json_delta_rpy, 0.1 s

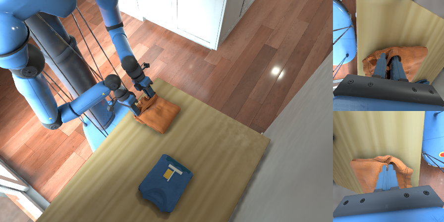R 300 -27 45, 44 -3 -90, -90 6 -44, 3. L 310 100 45, 45 -3 -89, 89 -6 45, 18. Base. Camera 757 -416 1135, -26 38 -89, 87 49 -5

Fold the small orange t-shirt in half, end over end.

{"right": {"grip": 0.19}}
